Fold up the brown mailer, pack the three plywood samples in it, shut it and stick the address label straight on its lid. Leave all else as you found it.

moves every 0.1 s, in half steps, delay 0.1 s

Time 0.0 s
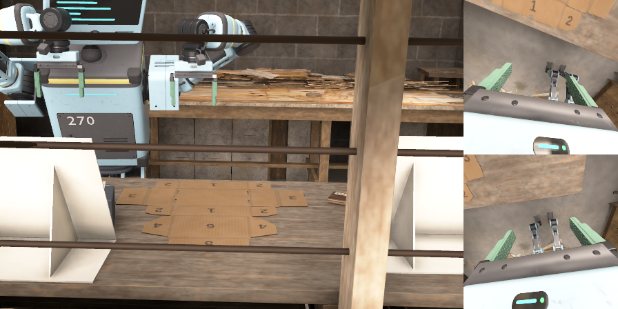C515 R376565645501600499400501492110e301526659 L472571654500600499400500492110e510524721

hold
R500496500e501508493 L500496500
R501484502e505514485 L500484500e494476507
R501470502e508510482 L500468500e489456511
R498456501498500501500e509500485 L499456503498500501500e489446511
R498446501e512490488 L499446503e488440512
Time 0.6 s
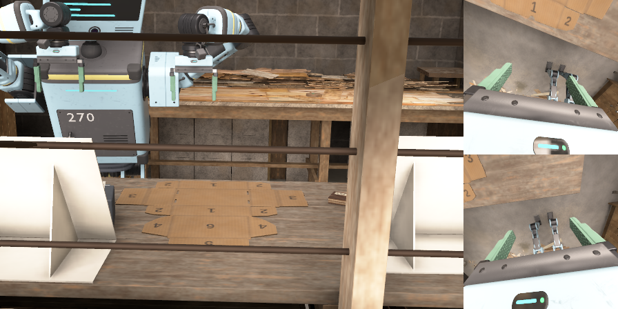C515 R376558645501600499400501492110e303528655 L472564654500600499400500492110e508516723

R501448502e510482494 L501448502e489442509
R501454502500500500500e508476499 L500452500499500498500e490446506
R500458500e506476500 L500458500e492450506
R500460500e505474502 L500458500e493452505
R500460500e503472503 L500460500e493452505
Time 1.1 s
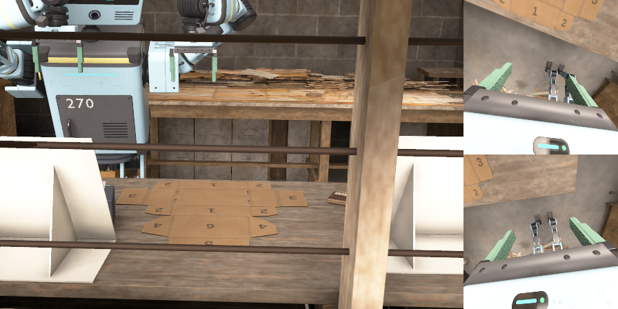C515 R376544645501600498400501492110e305521655 L472551655500600498400500492110e506501725

R500460500e504470505 L500460500e492450506
R501462502e505472507 L500462500e492450506
R500464500e505474507 L500464500e493452505
R499466498e506474508 L500466500e492450506
R501476497e503480507 L501476497e492452501
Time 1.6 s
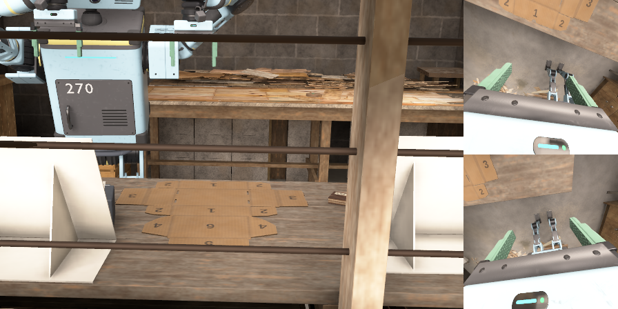C515 R376533645501600498400501492110e307513657 L472540655500600498400500492110e503487726

R501492497502500499500e502492506 L500490496503500501500e494464496
R500504496e504504500 L500502496
R498508496503500501500
L500500500
R501492502
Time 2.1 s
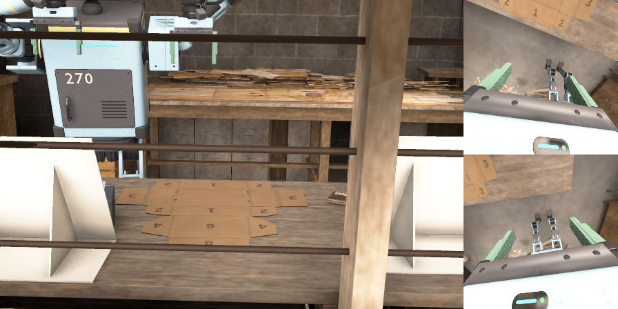C515 R376533644501600500400501492110e307513657 L472540654500600500400500492110e502483725

hold
hold
B501502500
B502506499
B503509499
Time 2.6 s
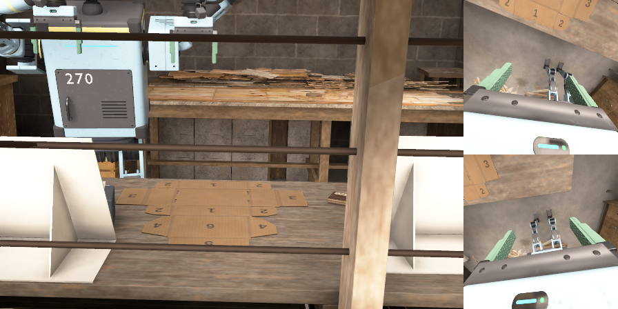C515 R376533644501600500400501492110e309513657 L473539654500600499400500492110e504483725

L504500500 B504512499
B504515499
B505518498
B506520497
B507523497
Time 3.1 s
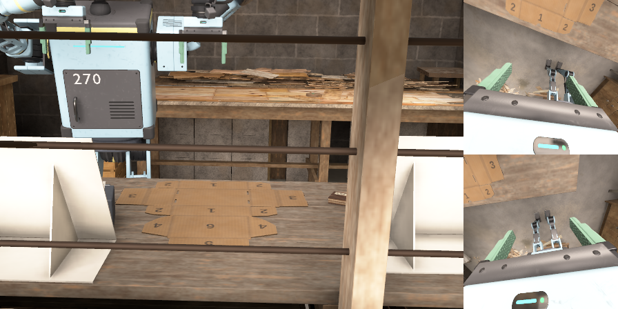C515 R385533643501600500400501492110e317513655 L481539651500600499400500493110e512483722

B508525497
B509527497
B510529497
B510532497
B510534496
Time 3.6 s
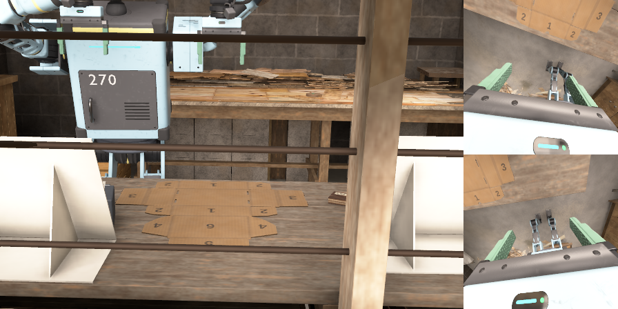C515 R399533638501600500400501494110e332513652 L496539646500600499400500494110e528483716

B511534496
B511535496
B511536496
B512538496
B512539496
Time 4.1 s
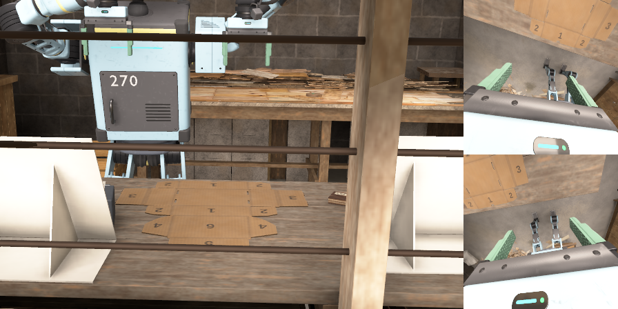C515 R418533633501600500400501495110e351513648 L515539639500600499400500496110e548483709

B512539496
B512538496
B512538496
B512538495
B512537496
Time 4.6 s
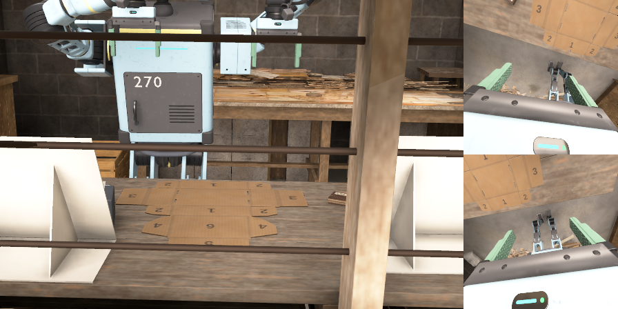C515 R438533628501600500400501497110e371513644 L535539632500600499400500497110e569483701

B512536496
B511535496
B510533496
B510532497
B510530497
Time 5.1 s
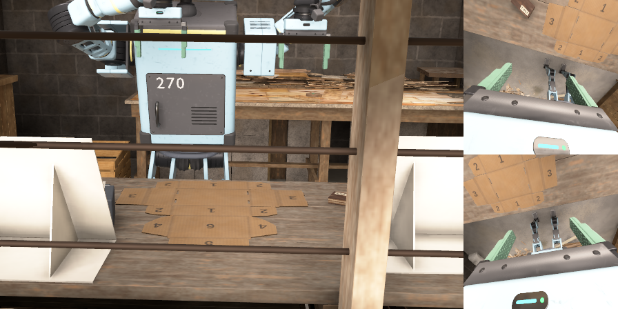C515 R456533622501600500400501498110e389513639 L553539625500600499400500499110e588483694

B509528497
B508526497
B507524497
B507521497
B506518498
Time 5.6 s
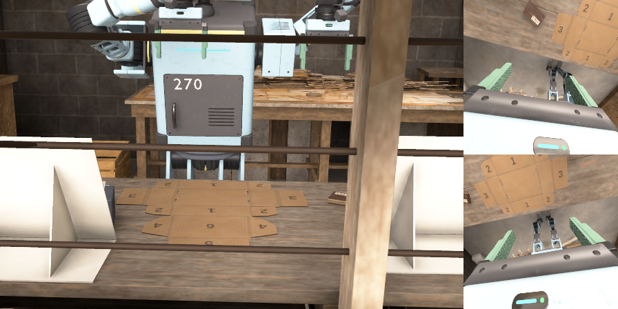C515 R469533618500600500400500499110e402513636 L566539620500600499400500500110e601483688

B505516499
R498500501 B504513499
B503510499
B502507499
hold
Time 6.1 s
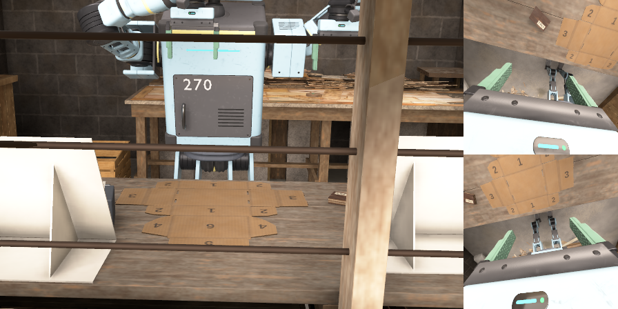C515 R475533616500600500400500500110e408513634 L572539617500600499400500500110e608483686

hold
hold
hold
hold
hold
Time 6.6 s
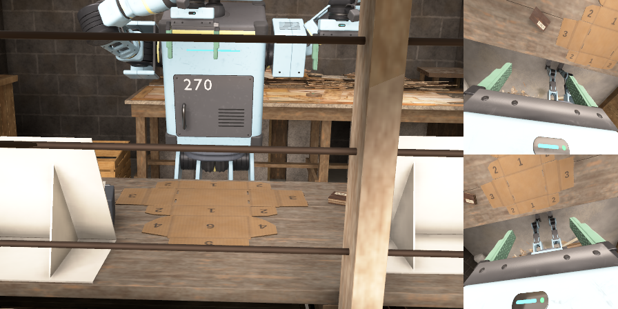C515 R475533616501600500400501500110e408513634 L572539617500600499400500500110e608483686

hold
L501500502
L506500504501496502500
L512500508499494503500
L517500510500492504500
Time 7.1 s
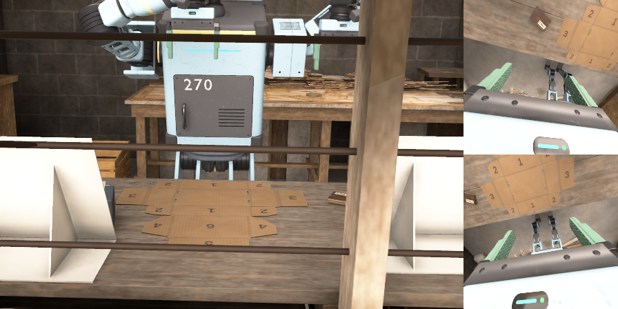C515 R475533616501600500400501500110e408513634 L573539618499600499400499498110e609483687

L521500513500490504500
L522500517500488506500e515508526
L524502520501486508500e518510532
L526504522499484509500e523516534
L528506525500482511500e527524534
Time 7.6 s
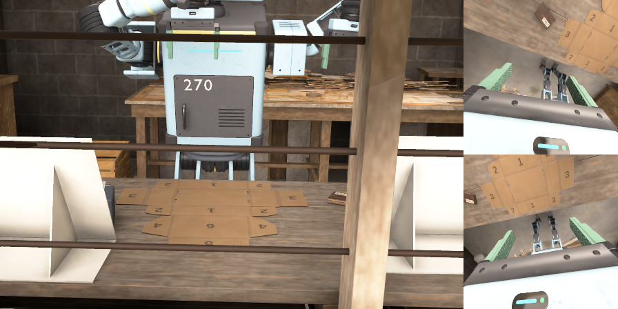C515 R475533616501600500400501500110e408513634 L580540623492600498401492486110e615487694

L525510529501482513500e528528536
L521514530502482516500e530536535
L519516529503482518500e530540535
L515520531505482517500
L508522529506482519500
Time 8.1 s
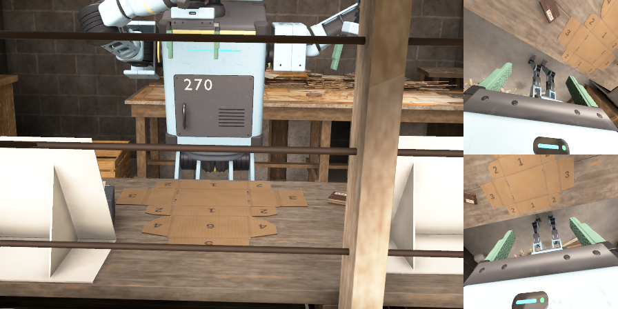C515 R475533616501600500400501500110e408513634 L585544631477597498408477468110e623498704

L499526529505484522500e529560527
L489528526506488524500e525560524
L482528525508490525500e522564517
L474530522508492525500e520570507
L466530516508494525500e517572499
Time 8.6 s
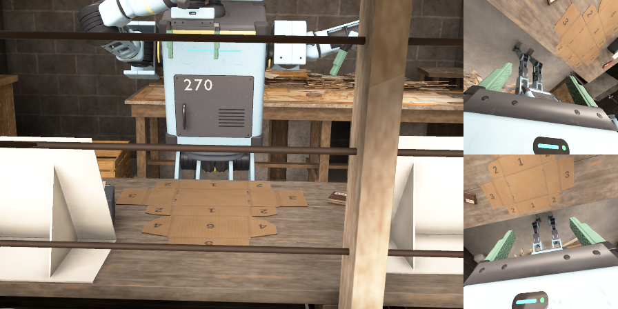C515 R475533616501600500400501500110e408513634 L582551638455589500420460456110e630516710

L459528511510498524500e513570490
L454530504509502522500e509576475
L453528496507504521500e506574467
L453528487505506517500e501568461
L452530479504506516500e493566453
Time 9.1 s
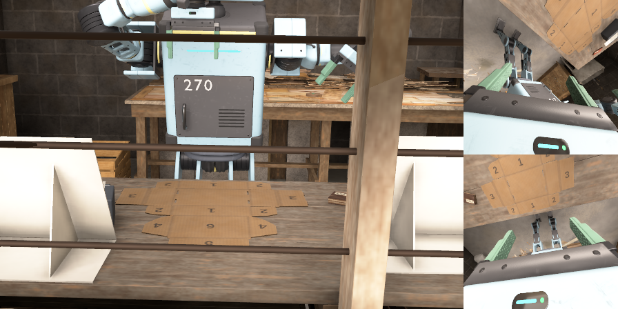C515 R475533616500600500400500500110e408513634 L570560638438578507428448454110e632535704

L449532467503508512500e489556442
L452540462503510507500e485546437
L454534456499510503500e482536436
L453532455497510499500e477528434
L450534458497512497500e474518433
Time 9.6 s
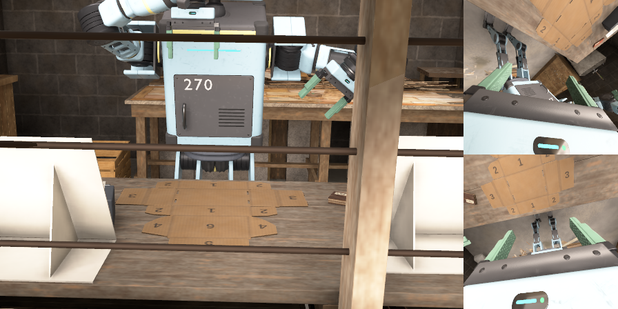C515 R475533616500600500400500500110e408513634 L556569627435575514427444460110e627548686

L450532458495512493500e472506434
L450532458496512491500e470498432
L452526462495514487500e468490433
L454524463493514483500e465484437
L458524466492512482500e465478441
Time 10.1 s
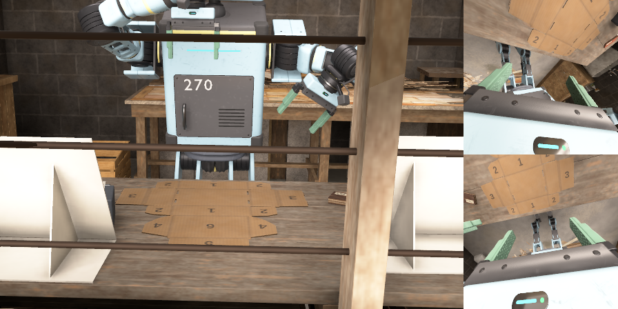C515 R475533616500600500400500500110e408513634 L542577616445582519417451473110e618547667

L463520468490512482500e464472446
L467520468492512480500e463470448
L474514468491512478500e463464453
L481512469488512477500e463460459
L488510470489510479500e466460466
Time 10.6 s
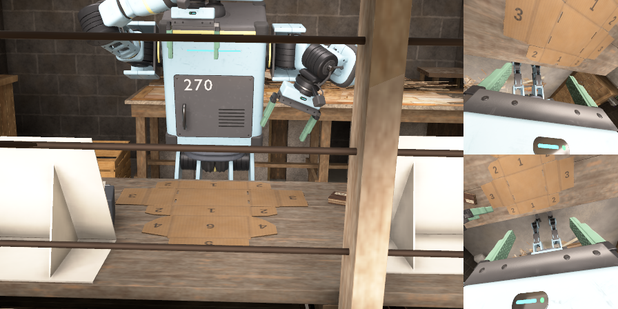C515 R475533616501600500400501500110e408513634 L534582607465592516407467487110e608538653

L490508472489508479500e468460470
L495506472489506479500e467462473
L499500472489506479500e468464476
L502498473490506480500e473462483
L505500476490506482500e474466485
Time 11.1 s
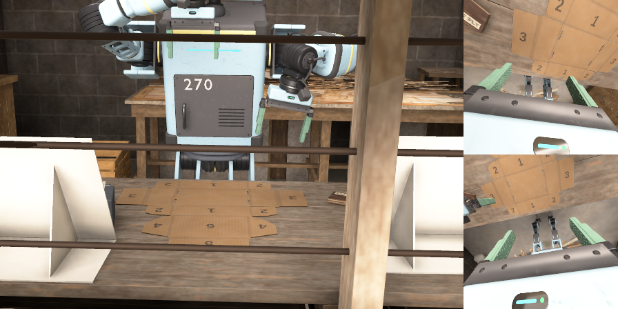C515 R475533616501600500400501500110e408513634 L533583600485599508401486495110e599527646

L506496478491504484500e478470490
L506496482492502486500e481474491
L506496484493502488500e484480492
L505496487494502490500e490486496
L504496490495502493500e490488496
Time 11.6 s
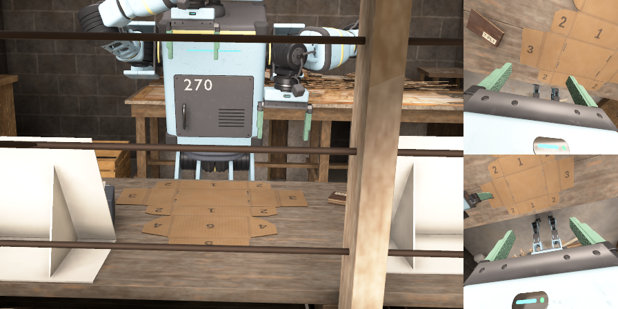C515 R475533616501600500400501500110e408513634 L535582595498600501400498499110e594521644

L504498494e492490497
L501498497499500498500
hold
hold
R499502498500500500460 L500500500500500500460
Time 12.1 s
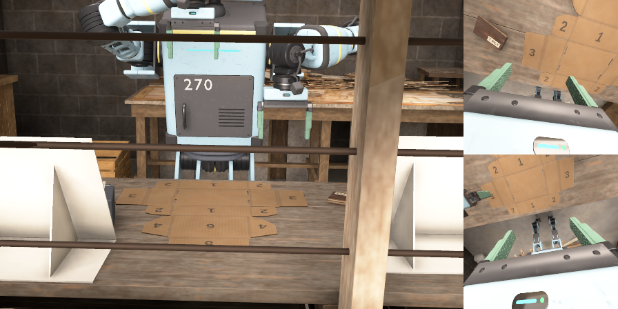C515 R475533616501600500400501500110e408513634 L535581594500600500400500499110e593519643

R495518489e488500503 L498504496
R488538477499500498500e474496506 L496512491501500502500
R479568459500500496500e461496510 L493522483499500503500
R471596445500500496500e457512507 L487530475500500504500
R467606436500500496500e465540499 L484540466500500504500
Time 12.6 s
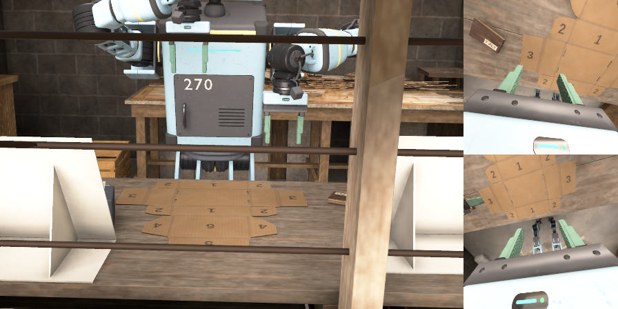C515 R471547607503600500400503500070e401514635 L533586590498600500400498499070e591522641

R466610434500500496500e474560494 L481548460500500506500
R466612434500500494500e480562493 L480550456499500507500
R466614434 L480554456499500507500
R466610434498500496500 L481550460499500507500
R469610435500500494500 L483546464500500506500
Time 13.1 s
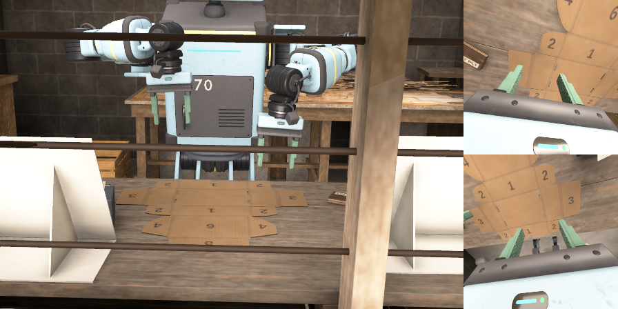C515 R461578589507600500400507500070e396530634 L528600579492600500400492499070e582531636

R469612435500500494500 L484538468500500504500
R468608438500500496500 L487532473499500503500
R473592446498500496500 L491526478497500503500
R480576456498500496500 L493522483
R487550469 L495512489499500503500
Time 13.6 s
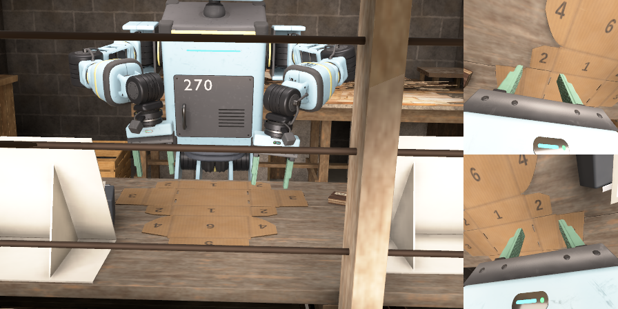C515 R453605573512599501401512500070e400545633 L525608572488599500401488499070e575538633

R492530482 L495508493
R497512493
R499504498
hold
hold
R504514500500500496500 L502514499502500504500
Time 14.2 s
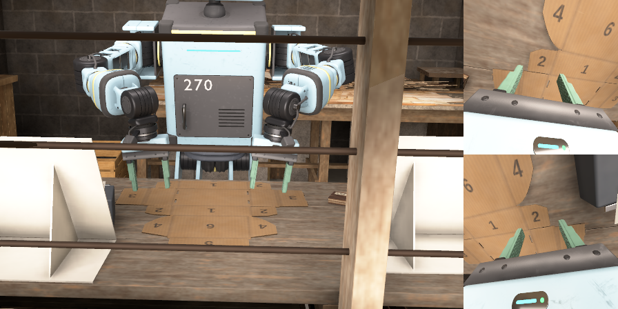C515 R452609570512599500401512500070e402547633 L524609571488599499401488500070e574539633

R507530497500500494500 L501530497500500506500
R509544496501500491500 L499546498499500509500e501524502
R512550497500500489500 L499548498499500509500
R510544498 L495542498
R511534500 L487532499
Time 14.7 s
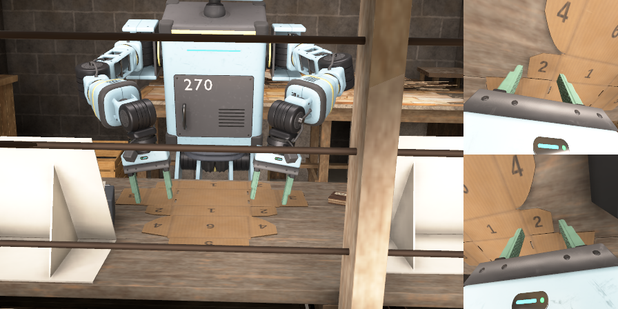C515 R454619569519598500402519500070e404554634 L524619570481598500402481499070e574546633

R515516500 L485514500
R518508501 L485504500
R518508501 L489504500501500502500
hold
hold
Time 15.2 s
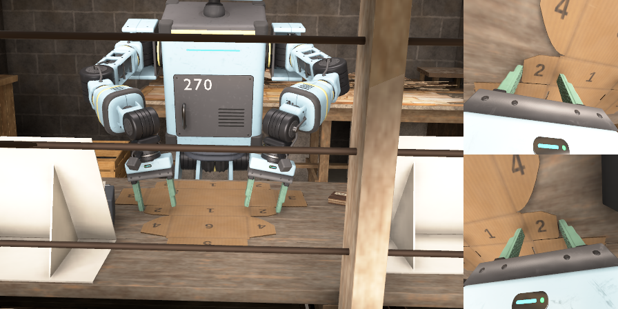C515 R456622569517599500401517500071e406554633 L520622570481598500402481500070e571547633

R512502502 L496502500
R511498500 L491500499
R508486499501498491500 L489488500500500504500
R509474501501500487500 L487474501500500511500
R513460501500500478500 L483458501500500520500
